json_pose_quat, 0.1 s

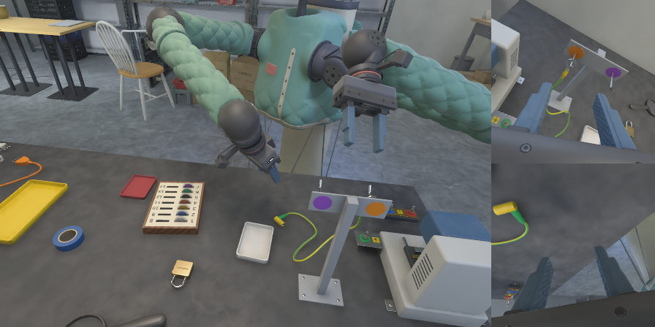R 597 384 108, -49 5 -87, -11 -99 0, 50. L 586 595 298, 63 52 -58, 73 -64 22, 50. Camera 1054 768 560, -56 -59 -58, -74 67 4
{"right": {"position": [0.597, 0.384, 0.108], "rotation": [0.013, -0.965, 0.055, 0.255], "gripper": 0.050}, "left": {"position": [0.586, 0.595, 0.298], "rotation": [0.097, -0.787, -0.410, -0.450], "gripper": 0.050}}

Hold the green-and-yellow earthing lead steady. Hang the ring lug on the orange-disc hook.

{"right": {"position": [0.598, 0.382, 0.112], "rotation": [0.012, -0.965, 0.055, 0.256]}, "left": {"position": [0.587, 0.595, 0.298]}}
